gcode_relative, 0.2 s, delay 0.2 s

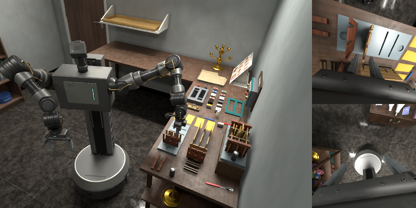R 455 -37 161, 0 0 -100, 0 -100 0, 110. L 226 661 131, -10 5 -99, -92 37 11, 30. Base. Camera 1221 489 1063, -81 0 -58, -4 100 6

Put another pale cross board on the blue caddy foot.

T2 G91 G1 X26.5 Y39.1 Z0.2 A-0.6 B-1.7 C0.0 S30.0
